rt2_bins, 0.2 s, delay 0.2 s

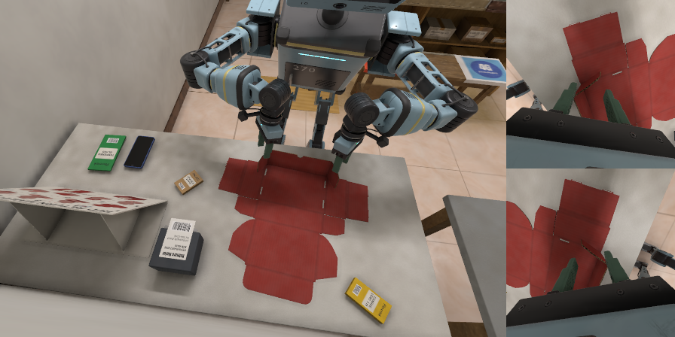R 537 -135 117, 19 -6 -98, -85 -51 -14, 50. L 538 126 116, 19 7 -98, 85 -51 13, 50. Base. Camera 1022 -70 770, -52 -11 -85, -23 97 1

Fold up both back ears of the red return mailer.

0 129 123 129 139 135 56 139 129 133 129 119 135 201 139 128 128 128
